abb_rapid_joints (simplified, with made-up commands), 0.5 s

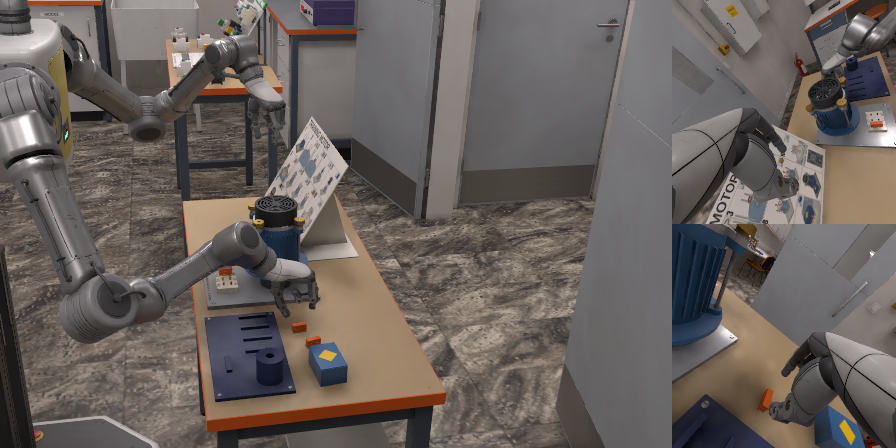R joints 16 39 -47 107 1 -58 57, 601 -208 64, 15 2 -99, 98 11 15, 27, tips 14 21 134, 16 81 136, 7 47 80, -11 43 71. L joints 29 38 -6 121 64 -97 -6, 590 253 306, 0 -1 -100, -62 78 0, 26, tips 14 -22 134, 16 -80 135, 7 -47 80, -11 -43 71. Torso joints 854. Base. Camera 335 -1644 963, 21 88 -43, 98 -22 4
T_ROB_R: MoveAbsJ [16.3,38.6,-46.9,106.6,1.1,-57.7,56.6], v10, fine, tool0;
T_ROB_R: g_MoveTo 26.6;
T_ROB_R: Set_thumb [13.7,21.1,134.4];
T_ROB_R: Set_index [16.4,80.8,135.8];
T_ROB_R: Set_middle [6.5,46.8,80.0];
T_ROB_R: Set_ring [-10.6,43.2,70.9];
T_ROB_L: MoveAbsJ [29.0,38.1,-5.9,121.1,64.1,-96.7,-6.0], v10, fine, tool0;
T_ROB_L: g_MoveTo 26.1;
T_ROB_L: Set_thumb [13.8,-21.5,134.2];
T_ROB_L: Set_index [16.5,-80.4,135.4];
T_ROB_L: Set_middle [6.5,-47.2,80.0];
T_ROB_L: Set_ring [-10.6,-43.3,71.3];
Set_torso [854.1];
Set_base [0.0,0.0,0.0];

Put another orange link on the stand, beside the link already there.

T_ROB_R: MoveAbsJ [16.3,38.1,-47.8,104.0,-0.2,-55.1,57.6], v30, fine, tool0;
T_ROB_R: Set_thumb [13.8,20.8,134.4];
T_ROB_R: Set_index [16.3,80.6,135.7];
T_ROB_R: Set_middle [6.5,46.9,80.2];
T_ROB_R: Set_ring [-10.7,43.5,70.7];
T_ROB_L: g_MoveTo 26.0;
T_ROB_L: Set_thumb [13.7,-21.6,134.2];
T_ROB_L: Set_index [16.1,-79.8,135.4];
T_ROB_L: Set_middle [6.3,-47.5,79.5];
T_ROB_L: Set_ring [-10.6,-43.3,71.1];
Set_base [0.1,0.0,0.0];
